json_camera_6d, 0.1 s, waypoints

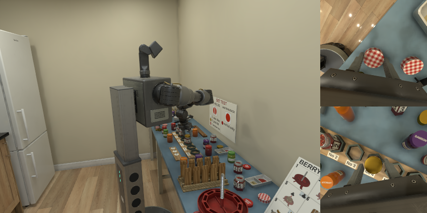R 230 236 1567, 29 85 44, 73 10 -68, 58. L -33 224 2047, 5 97 22, 76 -18 62, 54. Base. Camera 692, -5 -97 -22
{"right": {"position": [0.230, 0.236, 1.567], "rotation": [0.620, -0.513, 0.593, 0.730, 0.102, -0.675], "gripper": 0.058}, "left": {"position": [-0.033, 0.224, 2.047], "rotation": [-0.643, -0.140, 0.753, 0.764, -0.182, 0.619], "gripper": 0.054}, "base": [0.000, 0.000, 0.000]}

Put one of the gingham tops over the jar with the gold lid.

{"right": {"position": [0.230, 0.236, 1.568], "rotation": [0.470, -0.442, 0.764, 0.865, 0.056, -0.499], "gripper": 0.058}, "left": {"position": [-0.032, 0.224, 2.046], "rotation": [-0.639, -0.142, 0.756, 0.768, -0.182, 0.615], "gripper": 0.048}, "base": [0.000, 0.000, 0.000]}
